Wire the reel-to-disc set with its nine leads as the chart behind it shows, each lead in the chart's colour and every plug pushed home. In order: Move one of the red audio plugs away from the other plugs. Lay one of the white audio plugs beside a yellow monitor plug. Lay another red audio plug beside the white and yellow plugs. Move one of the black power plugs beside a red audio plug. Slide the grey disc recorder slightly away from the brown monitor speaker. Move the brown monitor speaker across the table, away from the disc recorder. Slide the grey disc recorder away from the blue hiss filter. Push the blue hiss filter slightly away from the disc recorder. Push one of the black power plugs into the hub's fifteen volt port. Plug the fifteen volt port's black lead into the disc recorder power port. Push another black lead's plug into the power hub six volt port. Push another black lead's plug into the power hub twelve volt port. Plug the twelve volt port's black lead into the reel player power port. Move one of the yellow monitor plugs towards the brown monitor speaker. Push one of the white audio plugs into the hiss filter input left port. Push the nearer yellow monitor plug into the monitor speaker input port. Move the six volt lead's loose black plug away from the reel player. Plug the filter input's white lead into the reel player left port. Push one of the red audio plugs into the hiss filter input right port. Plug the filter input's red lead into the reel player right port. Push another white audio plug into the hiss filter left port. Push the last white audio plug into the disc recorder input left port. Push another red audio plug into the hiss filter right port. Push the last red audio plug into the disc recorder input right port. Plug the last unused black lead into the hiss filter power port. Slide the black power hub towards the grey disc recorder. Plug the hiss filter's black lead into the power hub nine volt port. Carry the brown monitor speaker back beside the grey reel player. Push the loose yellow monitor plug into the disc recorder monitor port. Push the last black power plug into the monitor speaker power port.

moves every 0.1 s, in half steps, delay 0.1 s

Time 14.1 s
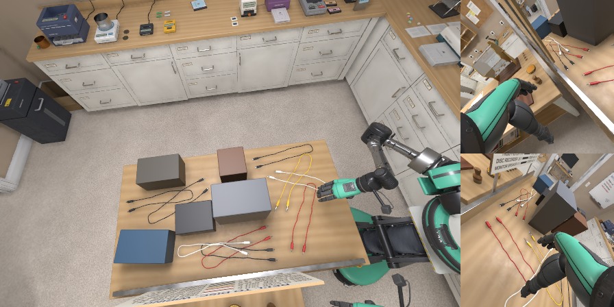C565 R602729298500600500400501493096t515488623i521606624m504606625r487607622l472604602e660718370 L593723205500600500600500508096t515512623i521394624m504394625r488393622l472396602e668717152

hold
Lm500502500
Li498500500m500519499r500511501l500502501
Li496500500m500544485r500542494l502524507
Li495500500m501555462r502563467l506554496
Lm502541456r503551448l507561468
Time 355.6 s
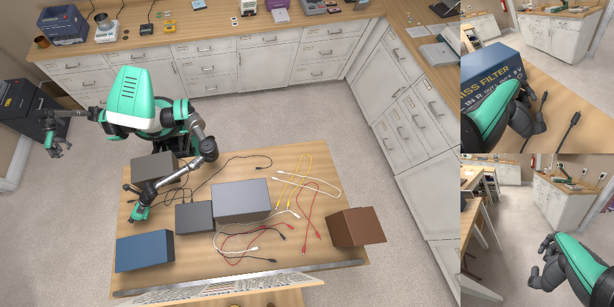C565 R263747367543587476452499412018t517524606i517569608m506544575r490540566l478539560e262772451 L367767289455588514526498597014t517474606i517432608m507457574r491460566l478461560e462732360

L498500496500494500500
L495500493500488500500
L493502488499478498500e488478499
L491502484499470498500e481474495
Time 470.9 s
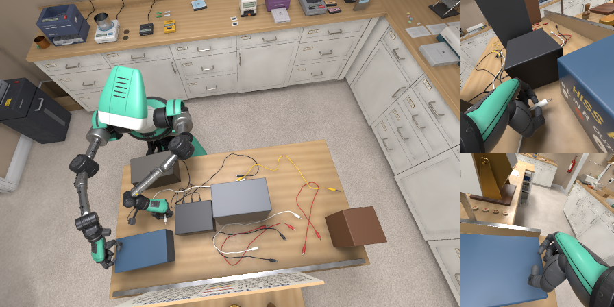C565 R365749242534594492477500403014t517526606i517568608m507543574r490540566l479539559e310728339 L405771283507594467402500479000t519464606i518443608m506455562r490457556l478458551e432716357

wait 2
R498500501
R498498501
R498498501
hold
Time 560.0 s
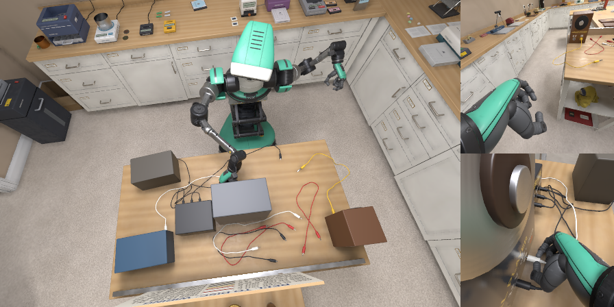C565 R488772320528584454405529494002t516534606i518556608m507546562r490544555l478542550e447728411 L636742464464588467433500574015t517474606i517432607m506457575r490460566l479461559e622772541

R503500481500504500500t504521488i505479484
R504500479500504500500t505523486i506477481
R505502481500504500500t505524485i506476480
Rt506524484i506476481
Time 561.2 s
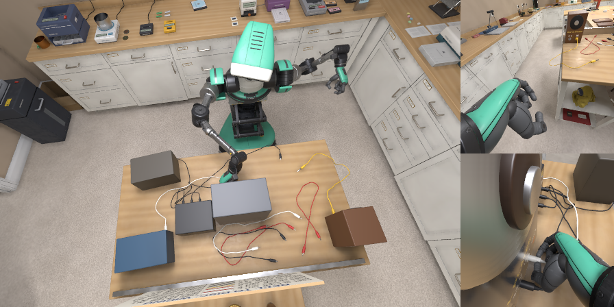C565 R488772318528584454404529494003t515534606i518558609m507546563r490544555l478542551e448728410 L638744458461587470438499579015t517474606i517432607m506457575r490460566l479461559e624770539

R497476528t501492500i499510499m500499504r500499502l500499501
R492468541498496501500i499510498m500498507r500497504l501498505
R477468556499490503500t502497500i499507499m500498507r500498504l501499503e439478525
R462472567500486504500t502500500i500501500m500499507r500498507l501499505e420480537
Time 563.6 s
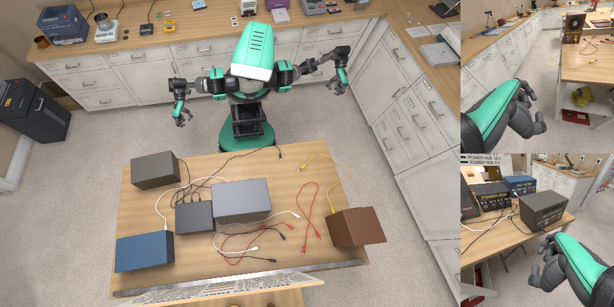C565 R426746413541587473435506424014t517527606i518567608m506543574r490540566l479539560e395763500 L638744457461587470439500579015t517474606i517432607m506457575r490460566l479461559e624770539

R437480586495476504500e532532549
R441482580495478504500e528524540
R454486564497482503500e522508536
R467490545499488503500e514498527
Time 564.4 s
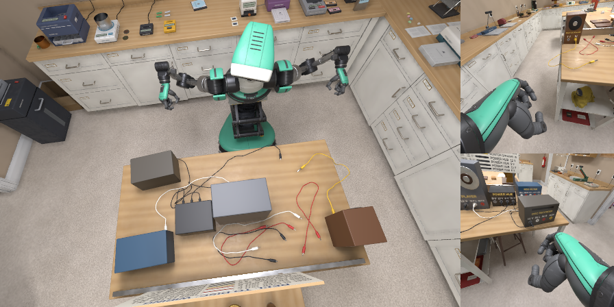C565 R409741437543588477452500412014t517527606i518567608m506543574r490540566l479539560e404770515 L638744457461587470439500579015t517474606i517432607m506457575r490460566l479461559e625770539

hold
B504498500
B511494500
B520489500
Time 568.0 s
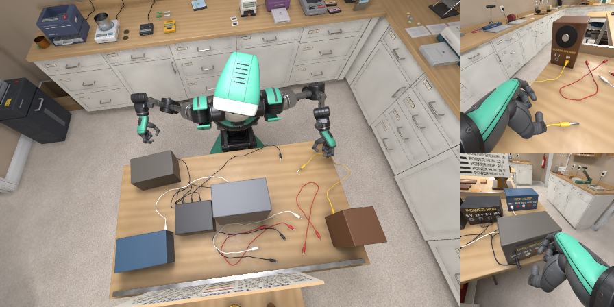C565 R388741383543588477453500412014t517527606i518567608m506543574r490540566l479539560e383770462 L606753359470586458417499555015t517474606i517432607m506457575r490460566l479461560e620752467

L473520394496478500500
L472522396496478500500
L474520396496476502500
L473520394498476501500
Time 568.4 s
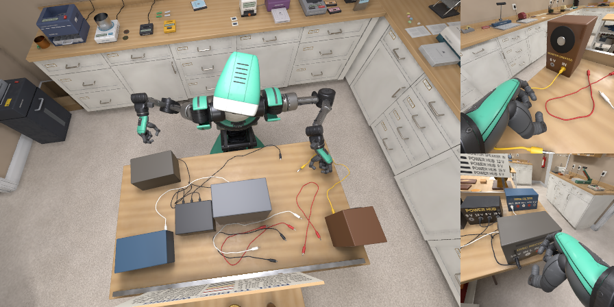C565 R388741383543588477453500412014t517527606i518567608m506543574r490540566l479539560e383770462 L601758336477585452409499542015t517474606i517432607m506457575r490460566l479461560e626743444

L473520394498476501500
L473520394496476502500e469476380
L474520396496478502500
L474518396496478500500
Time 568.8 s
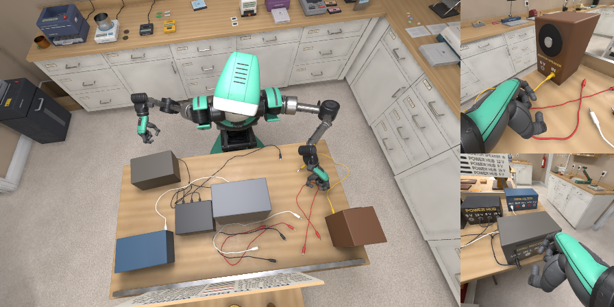C565 R388741383543588477453500412014t517527606i518567608m506543574r490540566l479539560e383770462 L596762314484584448404498526015t517474606i517432607m506457575r490460566l479461560e622738418

L471520395497476499500
L473520394497476499500
L480518395498476501500e423496405
L493514398498476501500e417494414
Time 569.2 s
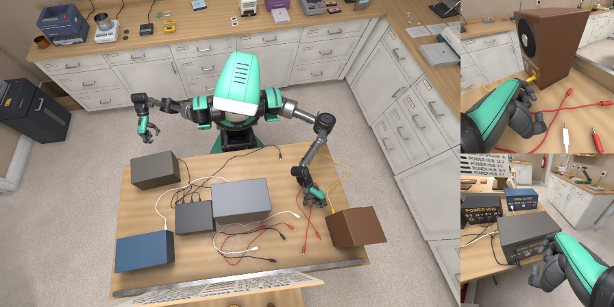C565 R388741383543588477453500412014t517527606i518567608m506543574r490540566l479539560e383770462 L591766292493583445401498511015t517474606i517432607m506457575r490460566l479461560e611737395

L509510406497478499500
L524510420497482499500
L522514447498488501500
L515512469
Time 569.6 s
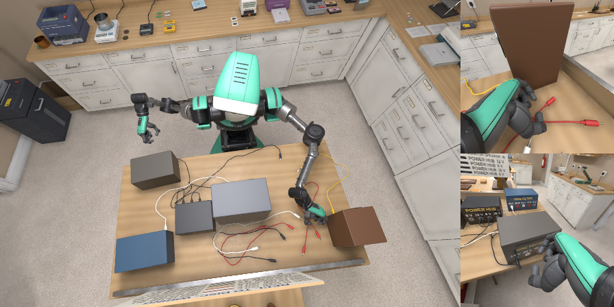C565 R388741383543588477453501412014t517527606i518567608m506543574r490540566l479539560e383769462 L592770273501583444400498496015t517474606i517432607m506457575r490460566l479461560e594737379

L508508488
L504502498499498498500
hold
L500498500
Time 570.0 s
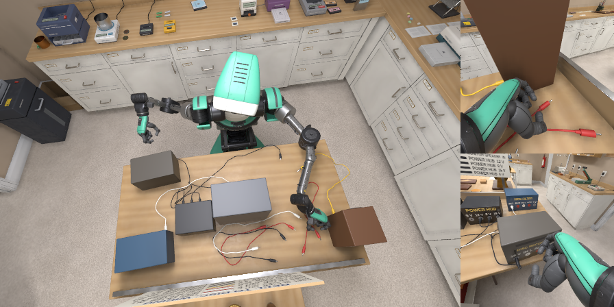C565 R388741383543588477453500412014t517527606i518567608m506543574r490540566l479539560e383769462 L594771269502583444400498493015t517474606i517432607m506457575r490460566l479461560e590738377

hold
L500500500
L503504497
L508512492500498500500
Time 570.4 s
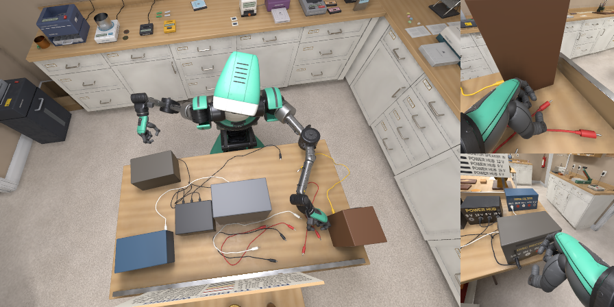C565 R388741383543588477453501412014t517527606i518567608m506543574r490540566l479539560e383769462 L594771269503583444400499493015t517474606i517432607m506457575r490460566l479461560e590738377

L510522487
L509528485500498500500
L508528488
L508526492
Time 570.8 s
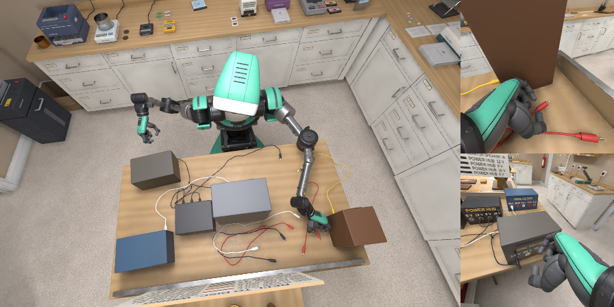C565 R388741383543588477453501412014t517527606i518567608m506543574r490540566l479539560e383769462 L595775267503583444400499492015t517474606i517433607m506457575r490460566l479461560e587740375

L507520495
L505514498i500500501
hold
Li500499501
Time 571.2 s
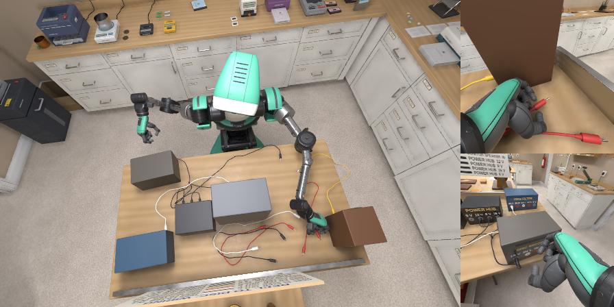C565 R387741383543588477453501412014t517527606i518567608m506543574r490540566l479539560e383769462 L596779265504583444400499492014t517474606i517433607m506457575r490460566l479461559e585742374

hold
Lr501499500
Lt500497500i500503500
L506502499t500495500i500505500
L504498498499500503500i501505500r500500501
Li501505500
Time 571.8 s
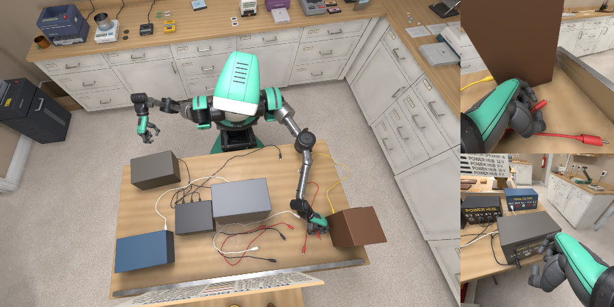C565 R388741383543588477453501412014t517527606i518567608m506543574r490540566l479539560e383769462 L596779265504583445400499491009t517471606i518437608m506457575r491460565l479461559e585742374

Lt501498500i501505500
Lt500498500i500505500
Lt500497500i500505500
Lt500498499i500504498m500500499r500500499
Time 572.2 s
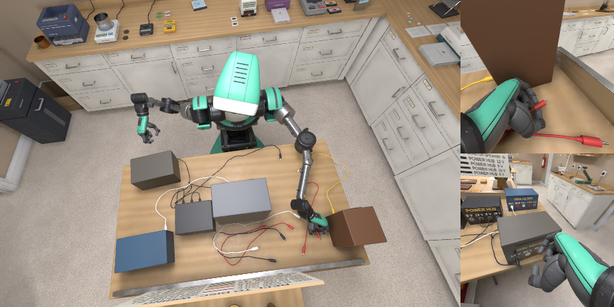C565 R388741383543588477453501412014t517527606i518567608m506543574r490540566l479539560e383769462 L596779265504583444400498491004t517468606i518442608m506457575r490460566l479461560e585742374

Lt501491495i502509493m500500497r500500497l500500498
L500494500t502484491i503515489l501500497
L498488501t502483491i503515490m500500497r500500497
L496478502i503516490m500500497r500500497l501499497
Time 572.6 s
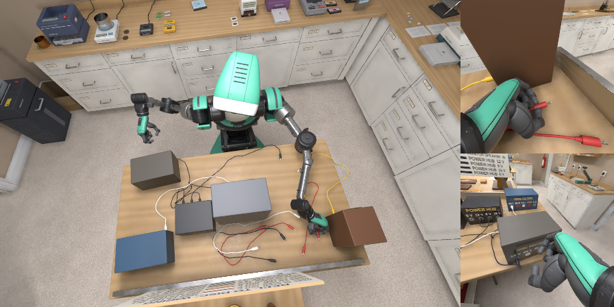C565 R388741383543588478453501412014t517527606i518567608m506543574r490540566l479539560e383769462 L596778265503583444400498491001t517466606i519443607m507456572r490460564l479461557e585742374

L494470507t502488494i502513493m500500497r500500497
L491456519t502490495i502512493m500500497r500500497l500500498e519472514
L489444535498502501500m500500497r500500497l500500498
L488434553497504499500t502488494i503513492m500500497l500500498
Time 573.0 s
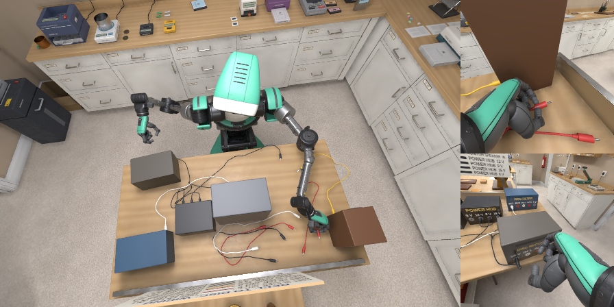C565 R388741383543588478453501412014t517527606i518567608m506543574r490540566l479539560e383769462 L595771268504582444400498491001t517466606i518444608m507456568r491460560l479460555e587739375

L488426562497506499500t502486492i503515490m500500497r500499497l500499498
L488424568497506499500t502483490i504517488m500500497l500499498
L491428569496506502500t503481488i505519486m500499498
L503432573494510501500t503479486i504521484m500499498r499499499l500499499
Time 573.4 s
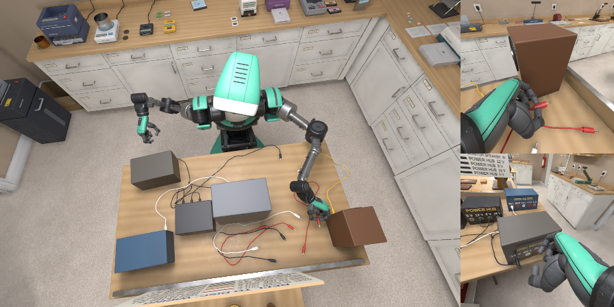C565 R388741383543588478453501412014t517527606i518567608m506543574r490540566l479539560e383770462 L592754282501581441400499496001t517466606i518444608m507456564r491459557l479459552e601732386

L515436574494514501500t504477484i506523482m500499499e559484566
L523438577492516501500r499499499e562490576
L528438579492516501500r500498499e557496580
L530440579492516501500e551502580
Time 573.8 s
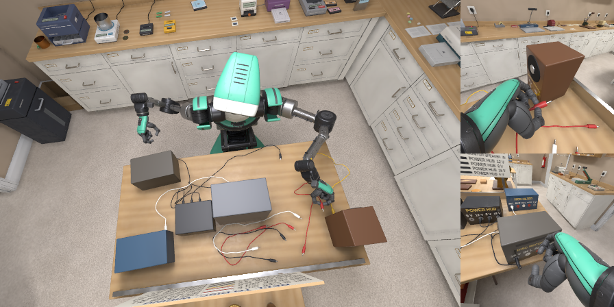C565 R388741383543588477453500412014t517527606i518567608m506543574r490540566l479539560e383770461 L595743296496577437400498505001t518465606i518444609m507455563r490458556l478458551e610730397

L528438579492516501500e544504581
L528440579492516501500e538508582
L529440577490518502500
L529440577490518502500
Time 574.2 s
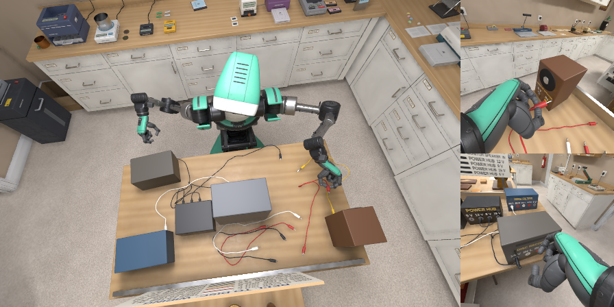C565 R388741383543588477453501412014t517527606i518567608m506543574r490540566l479539560e383770462 L600730312487573433401498517001t518465606i518444609m507455563r490457556l478458551e620731414

L529440577490516502500
L530444579492516501500
L531448580492516501500t503479486i506522482
L533456581493516503500t502483489i504519486m500500499l500500499
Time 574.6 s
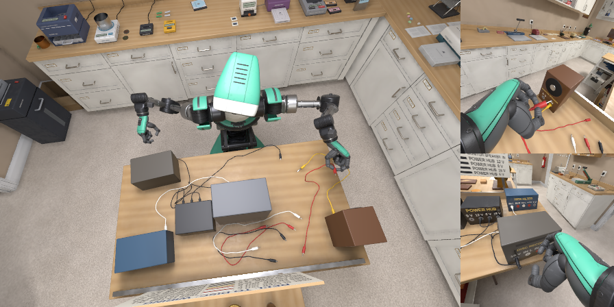C565 R388741383543588477453501412014t517527606i518567608m506543574r490540566l479539560e383770461 L606718328478568430404499528001t518465606i518444609m507455563r490457556l478458551e624735429

L539462583493516503500t502481487i505520484
L541466584495516502500t502483489i504518486
L542468586495516502500t501487492i503515489m500499499r500500499
L542468586493516503500t501489494i503513491
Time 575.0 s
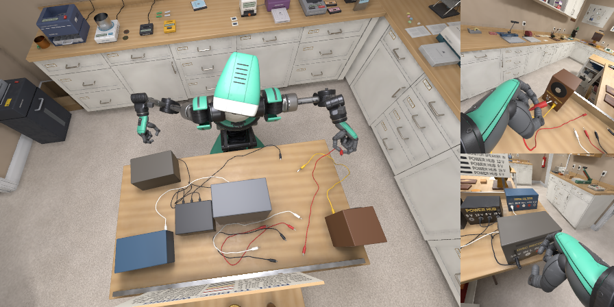C565 R388741383543588478453501412014t517527606i518567608m506543574r490540566l479539560e383770461 L614710346469563429408499539001t518465606i519444609m507455562r490457556l478458550e626741445

L542468586493516505500t501487492i503516489m500500501
L542468586495516504500t501490495i502512492m500500501
L541468584495516504500e497526528
L541468584493516503500e493522518
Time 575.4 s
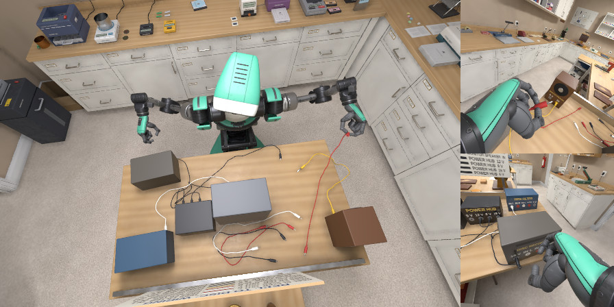C565 R388741383543588477453501412014t517527606i518567608m506543574r490540566l479539560e383770462 L622703364459559430413498550001t517466606i522444609m507455562r490457555l478458550e624747456

L540470585493516505500t502488493i498513491r500500501e496516515
L531472580495516504500i497512492e497506519
L514478568498516501500i498512491
L479492542502518499500t503488493
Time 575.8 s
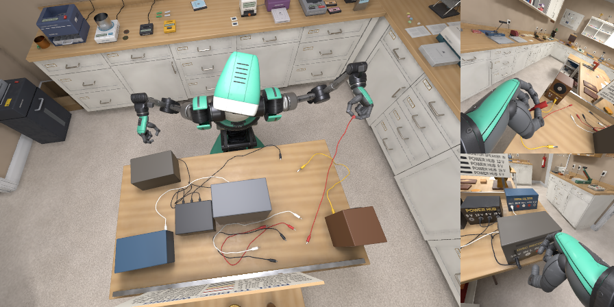C565 R388741383543588478453501412014t517527606i518567608m506543574r490540566l479539560e383770462 L629697382449554433420498559001t517466606i520444609m507454562r490457556l478458550e623750460

L444504518504520498500t502490494i501512492
L418512501507522495500e499502512
L406516495507522495500t502487493i501514490l500500501
L403520492507524495500t503484491i501516488
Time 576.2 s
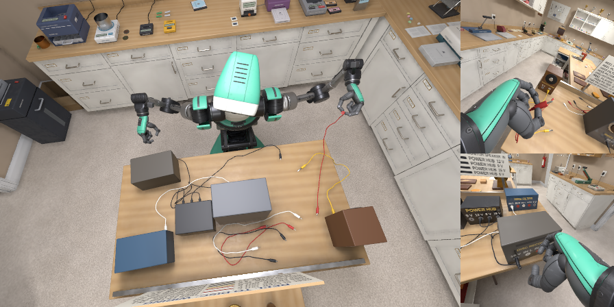C565 R388741383543588478453501412014t517527606i518567608m506543574r490540566l479539560e383769462 L616698386442557442429499570002t517466606i521444609m507454562r490457556l478458550e622751462

L409520492507522495500t504482489i502518486
L440512493505514496500t504480487i504520484
L477504497t504478485i505521483
Lt503478486
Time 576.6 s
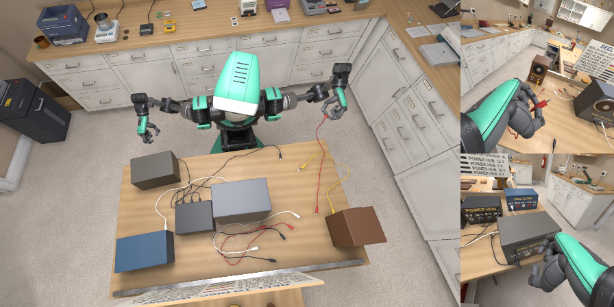C565 R388741383543588478453501412014t517527606i518567608m506543574r490540566l479539560e383769462 L600702385437561452438498578001t519466606i519444608m507454562r490457556l478458551e622750462

Lt502482489i504517487m500500499r499499499l500499499
Lt502487492i503514490m500500498r499499498
Lt501490495i502511493m500500499
L499500498l501500500
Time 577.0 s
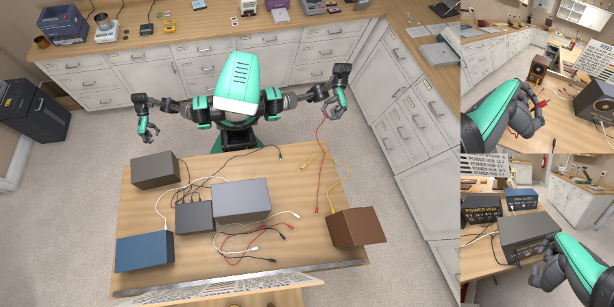C565 R388741383543588477453501412014t517527606i518567608m506543574r490540566l479539560e383769462 L601702385437561452438498579001t519465606i519444608m507454561r489456555l477457550e622750462

Li500512492m500500501r500501500
L499500498
Lt503489494r500500501
hold
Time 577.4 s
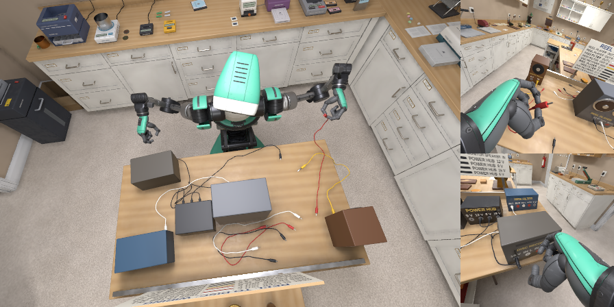C565 R388741383543588477453501412014t517527606i518567608m506543574r490540566l479539560e383769462 L600702384437561452438498579001t517466607i524445608m507454562r490457555l478457550e622750462

hold
hold
hold
hold
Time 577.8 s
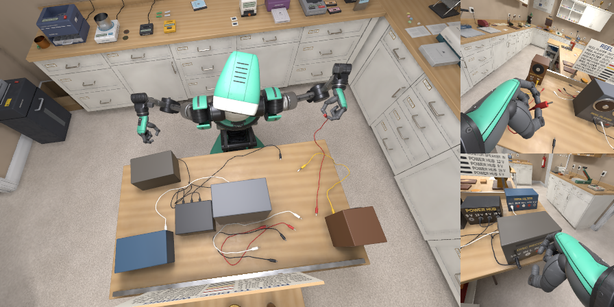C565 R388741383543588477453501412014t517527606i518567608m506543574r490540566l479539560e383769462 L600702384437561452438498579001t518466607i524445608m507454562r490456556l478457550e622750462

L462508497501508497500t504488493m500500501l500501501
L421520493503516497500
L400526491504520494500e504498489
L403526492504518494500t504486492i498514490e506494484
